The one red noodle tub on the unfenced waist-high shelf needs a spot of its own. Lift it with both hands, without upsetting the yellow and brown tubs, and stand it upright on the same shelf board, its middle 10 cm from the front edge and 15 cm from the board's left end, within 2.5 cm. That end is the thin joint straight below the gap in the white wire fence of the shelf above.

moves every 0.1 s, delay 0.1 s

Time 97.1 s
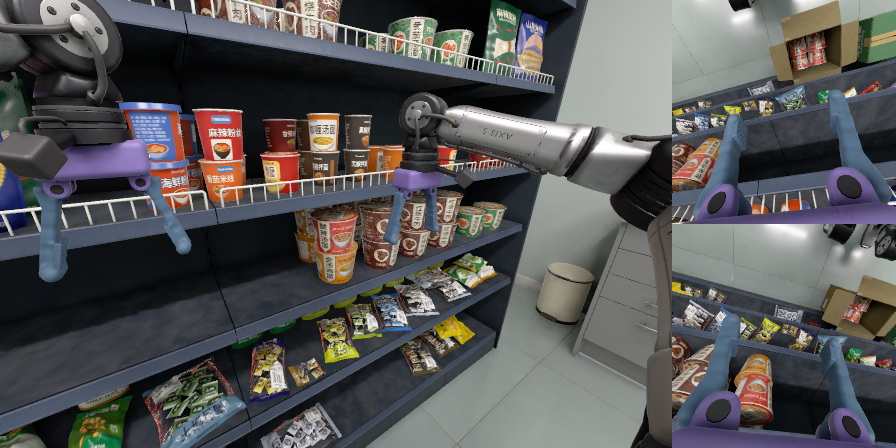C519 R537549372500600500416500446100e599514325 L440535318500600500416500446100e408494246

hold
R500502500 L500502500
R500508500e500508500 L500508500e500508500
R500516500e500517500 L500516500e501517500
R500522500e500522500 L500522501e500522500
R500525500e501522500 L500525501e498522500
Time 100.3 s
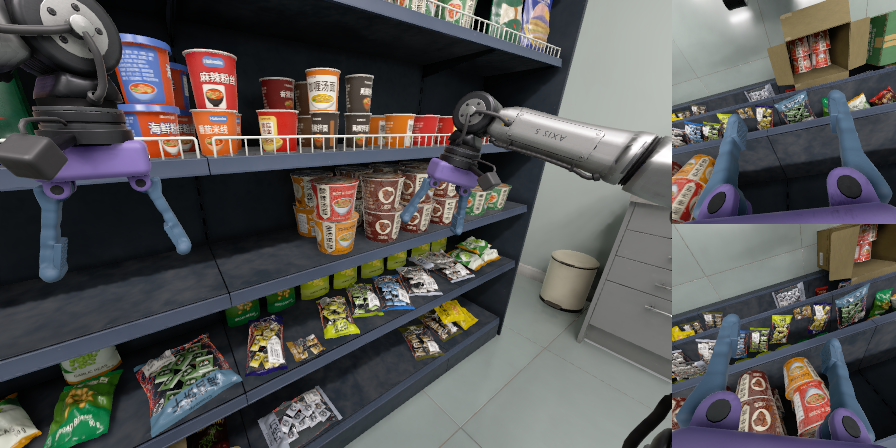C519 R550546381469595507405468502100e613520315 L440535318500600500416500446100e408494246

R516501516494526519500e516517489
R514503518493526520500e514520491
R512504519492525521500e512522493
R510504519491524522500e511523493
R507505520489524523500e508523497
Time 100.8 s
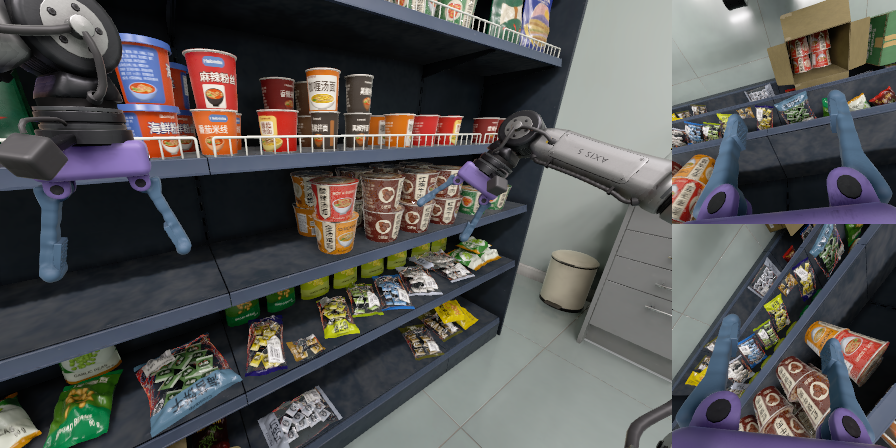C519 R558547390440578517436440549100e621531310 L440535318500600500416500446100e408495246

R503506521488522523500e505524500
R499506522487520523500e502524503
R496505523486519522500e500523505
R493504523486517521500e497521507
R489503522486515521500
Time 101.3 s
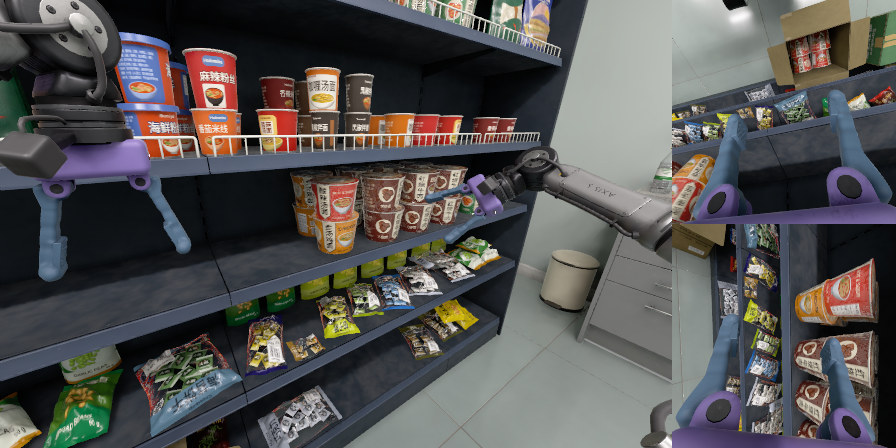C519 R559550401422556528485440578100e622542312 L440535318500600500416500446100e408494246

R487503522486514520500e494518509
R485501521486512519500e492512510 Le500498500
R483499520487510517500e492509512
R481497520487509517500e491508513
R482497518488508515500e490507512
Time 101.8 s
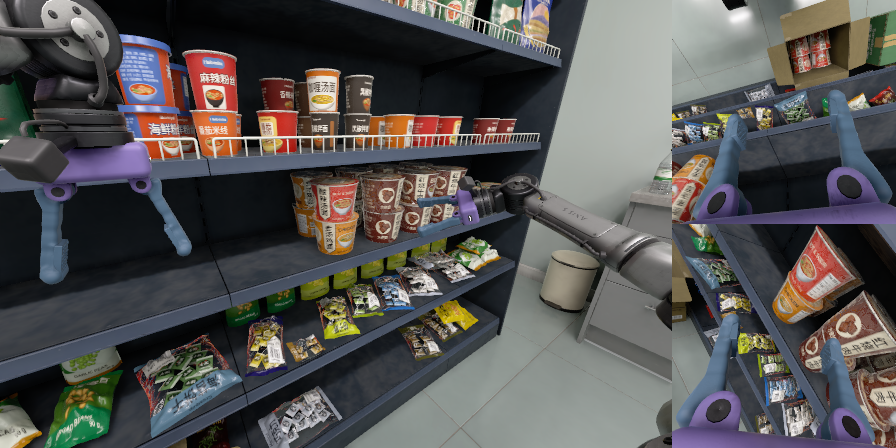C519 R551552413413534536524465591100e618551317 L440535318500600500416500446100e408495246

R484496515490507512500e492505509
R485496512491505510500e492502509
R486495511492504509500e493500507
R488496509494504508500
R490496507495503506500
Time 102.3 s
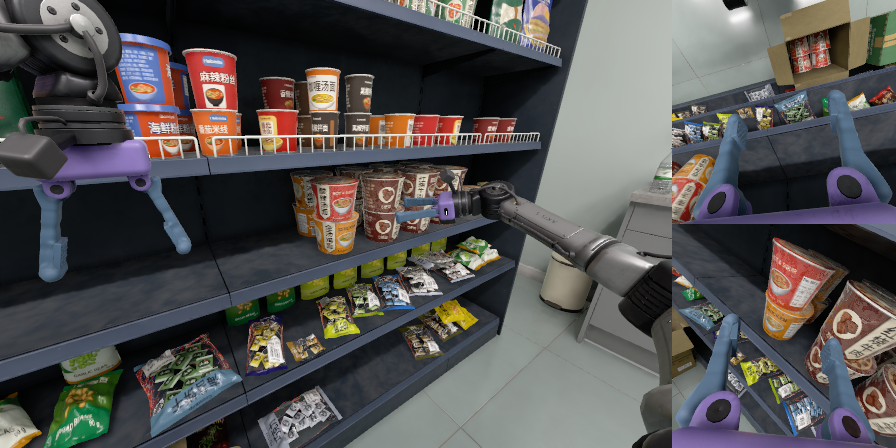C519 R542549421411521541540492591100e613553323 L440535318500600500416500446100e408494246

R493497505496502504500
R496498503498501502500
R498499501
hold
R500500500
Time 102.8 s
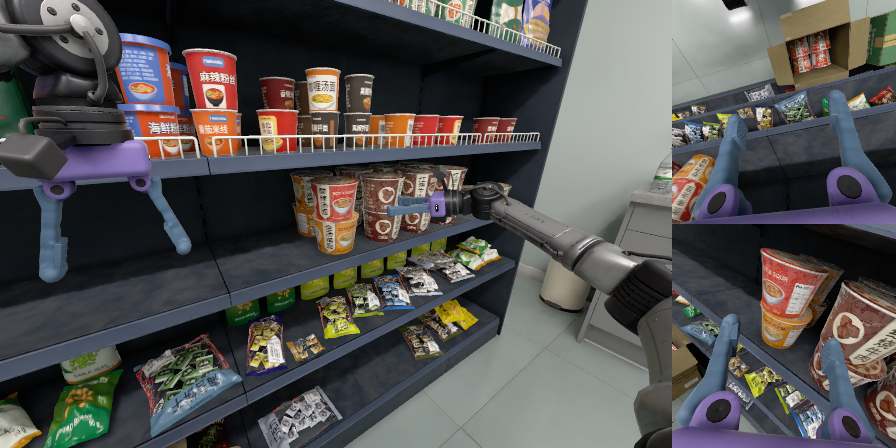C519 R538548423411518542543500590100e611554325 L440535318500600500416500446100e408494246

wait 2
R499500501 L502501502501500498500
R497501502500500501500 L506503506502499495495
R494502503 L514506513504496489500
R491503504 L522509522506494481488
R488504505501500501500 L528511531508490471500
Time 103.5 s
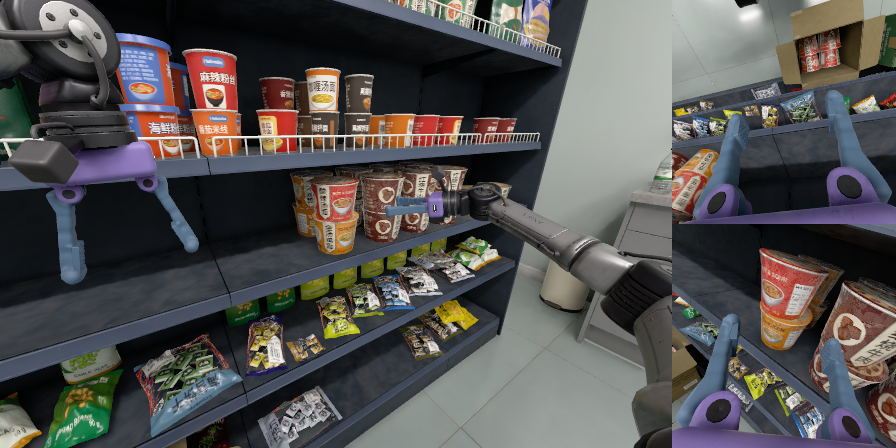C519 R536548424411517542543500590100e609555327 L445537322513599505419513443090e405499249

R487504507e493500506 L533511538509486462492
R485505508500500501500e490502508 L534509541508483458500
R484505508500500502500e489505508 L532506541505480455492
R483506508501500502500 L528503540502478455500
R483505509 L523501539499476455492e483548506
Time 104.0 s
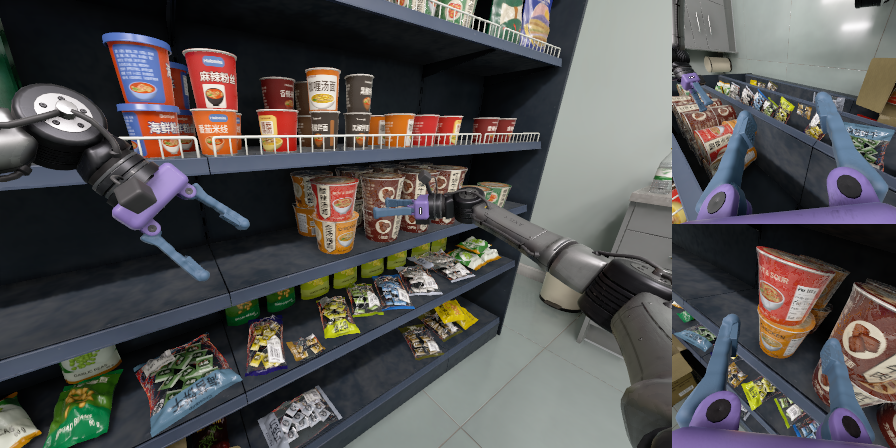C519 R529550428410514542543501590100e604556330 L461541341566570527462562431071e395516253

R483505509501500501500 L520499538497474456500
R483506509501501502500 L516498538495473458492
R483506508 L512498537492472460500
R484505508501500502500 L509498535490470463493
R485504507 L508498533489469467500
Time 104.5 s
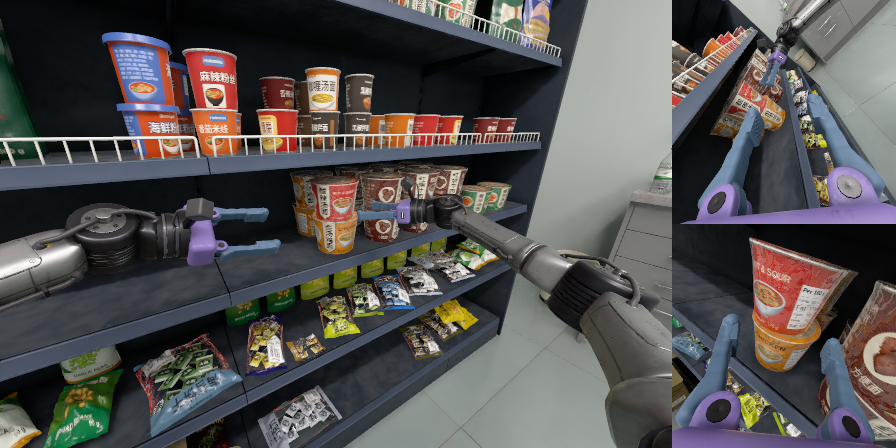C519 R519554433410511543543500590100e595560336 L472541365574509567556546432051e392542259

R487504507500500501500 L507498531488471471496
R489503506 L505499525489475477500e525482515
R491503504500500501500 L502500518491480485500
R493502503 L500501510494488492500
R496502502 L500500505497494496500
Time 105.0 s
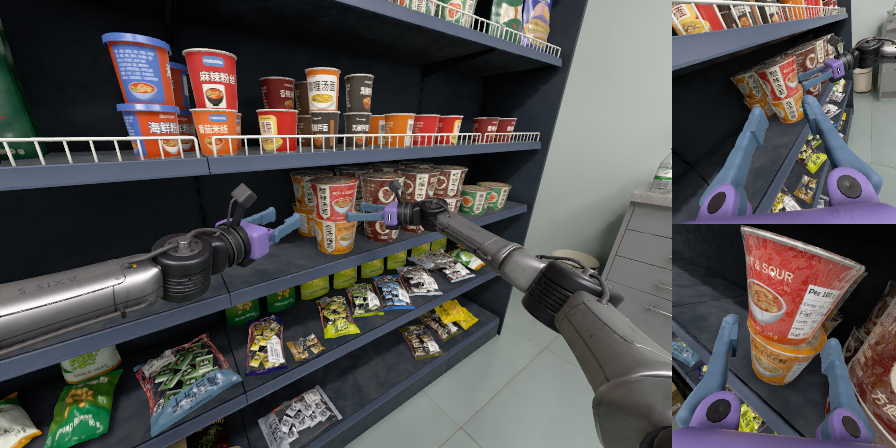C519 R512556436410509542543500590100e590561338 L474540378540499592592504460044e402535265

L500500502
hold
hold
R496500502
R492500504
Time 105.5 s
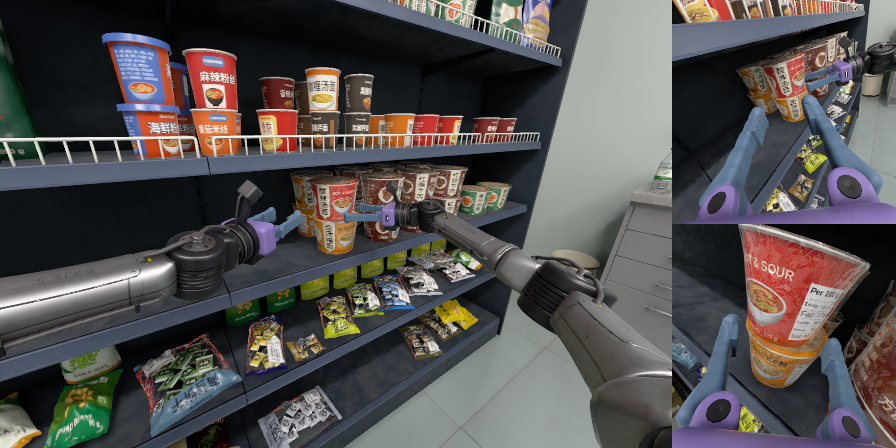C519 R511556437410509543543501590100e589562339 L474540379535500594594500465044e404533266

R489500506501500500500
R488499507
R487499506
R489500505
R493501504
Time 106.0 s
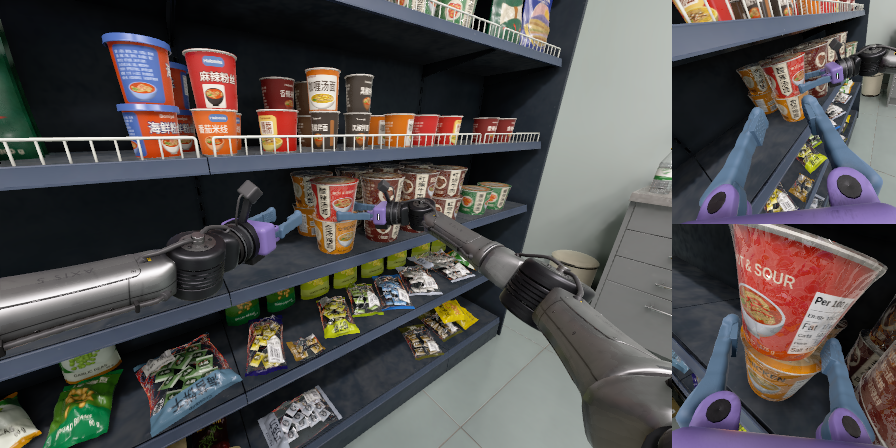C519 R505556440410508542543500591100e582561341 L474540379535500594594500465044e404533266

R496500502
R498500501
hold
hold
R500500500500501500490
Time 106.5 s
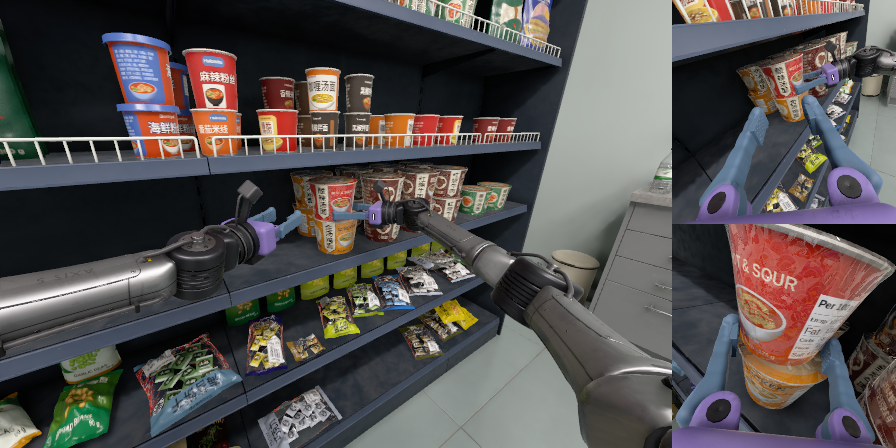C519 R503556441410508543543500590100e580561342 L474540379535500594594500465044e404533266

hold
R500500500500500500491
hold
hold
R500500500
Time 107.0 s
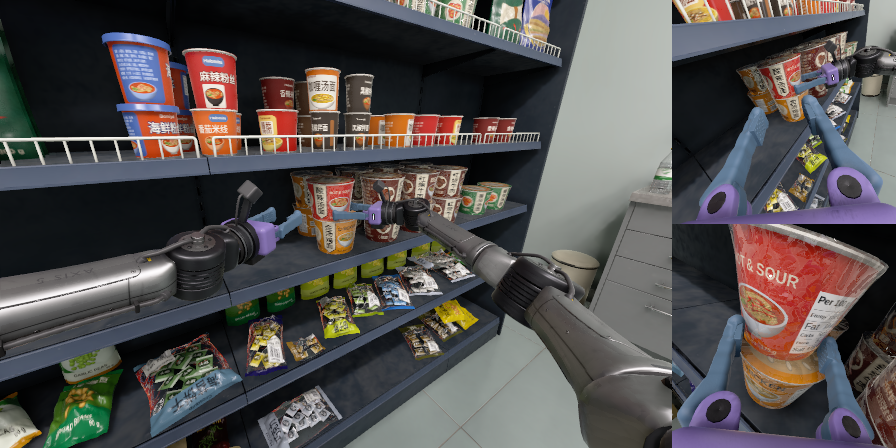C519 R503556441410508543543500590091e580561342 L474540379535500594594500465044e404533266

hold
hold
R500500500500500500509
hold
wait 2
R499500501500498501500
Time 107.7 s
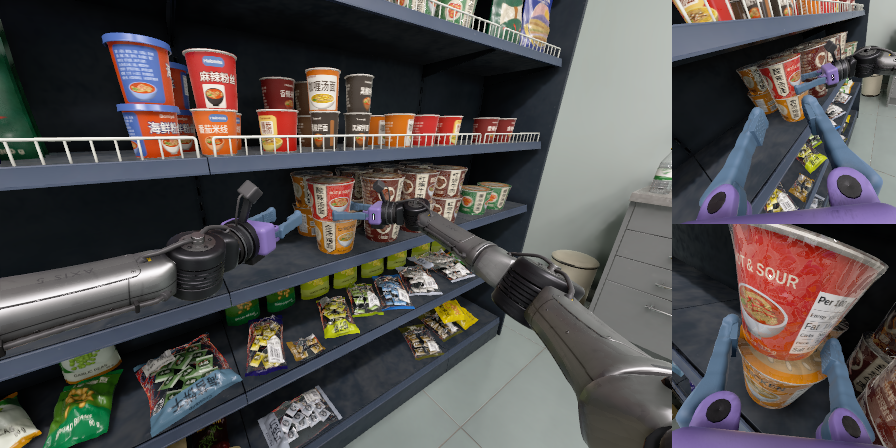C519 R503556441410508543543500590100e580561342 L474540379535500594594500465044e404533266

R498500502501495502500
R497500503501493503500
R497501502501493503500
R497500499501495502500
R497500495
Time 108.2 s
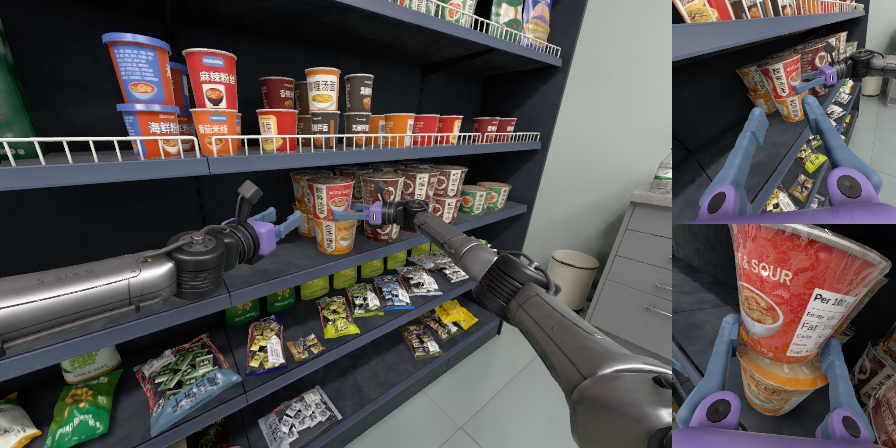C519 R502556442406504535535500594100e572561345 L474540379535500594594500465044e404533265

R496500491500498500500
R496500488500497500500 L500500500
R496500487500496500500
R496500488500496500500
R496500489
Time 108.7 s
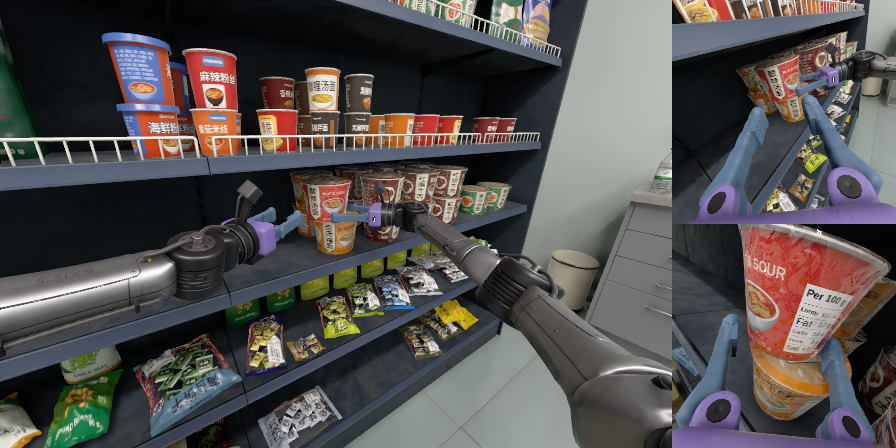C519 R500556437404503529529500596100e575562344 L474540379535500594594500465044e404533266

R497500492500499500500
R499501496502499500500
R500502499504501500500
R501503502508503499500
R503505504512505497500
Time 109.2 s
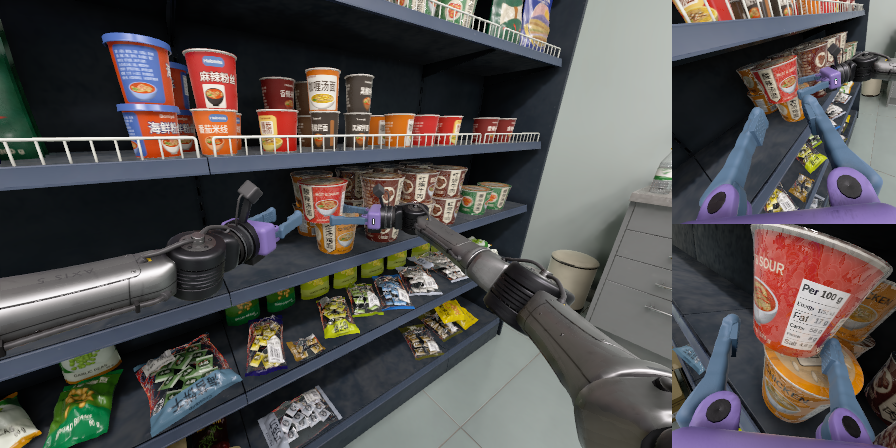C519 R499557433404502529529495596100e578565342 L474540379535500594594500465044e404533266

R504507505514506496500
R503506505515506496500
R501505504513505496500
R501504503510504497500
R500503502506502499500
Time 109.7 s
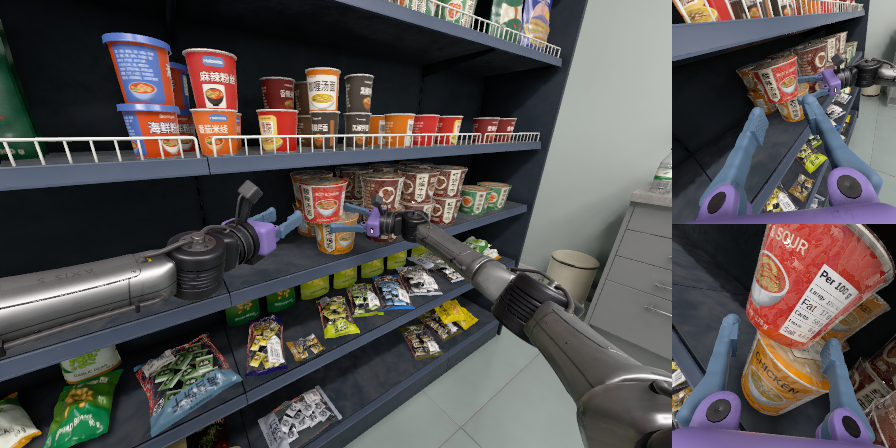C519 R501560436407501538536471589100e581568340 L474540379535500594594500465044e404533266

R500502501502501500500
hold
hold
hold
R499500500500501500500
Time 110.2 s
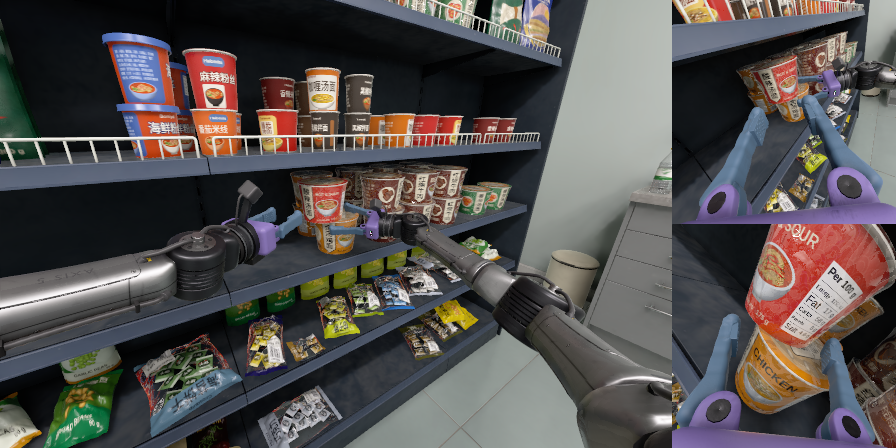C519 R501560436408499540538466586100e581569340 L474540379535500594594500465044e404533266

R499500501500502500500 L501500501500500500509
R497500502501505500500 L502500503
R495500503501508500500 L503501505
R494500505502512500500 L504502507
R493499506502515500500 L505502510
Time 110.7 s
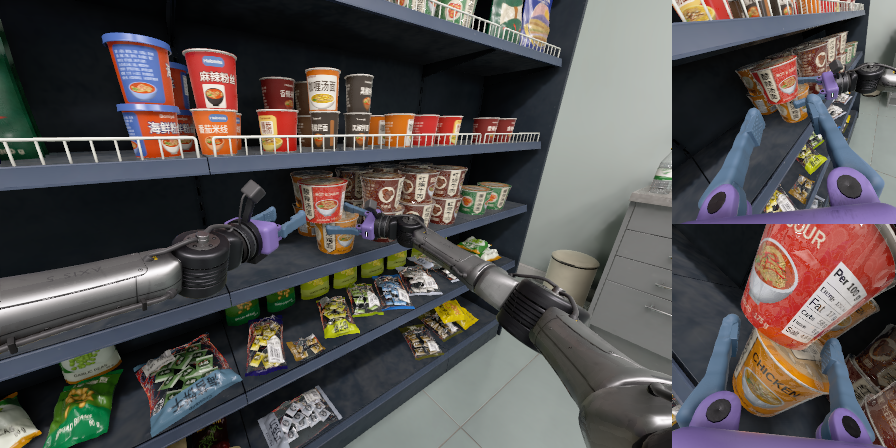C519 R499560437413499549546465581100e583570339 L475541381535500594594500465053e405534266

R491499506501516500500 L506502513
R492499506501515501500 L508502515
R494499505501513501500 L508503517
R495500504501510501500 L509503518501499499500
R498500503501506500500 L509503518
